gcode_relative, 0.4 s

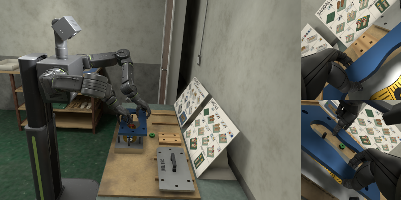R 415 -116 128, 0 1 -100, 100 0 0, 29, tips 12 18 105, 19 60 105, 6 60 105, -9 35 47, -18 35 43. L 524 -18 128, 0 1 -100, -100 0 0, 41, tips 12 -11 104, 20 -65 105, 5 -65 105, -8 -34 48, -18 -34 44. Base. Camera 512 -1250 714, 4 93 -36, 100 -2 6

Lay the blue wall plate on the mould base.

T1 G91 G1 X-8.5 Y-10.6 Z-1.9 A0.0 B0.0 C0.0 S14.5
T2 G91 G1 X-9.1 Y-10.8 Z-1.3 A0.0 B0.0 C0.0 S26.8
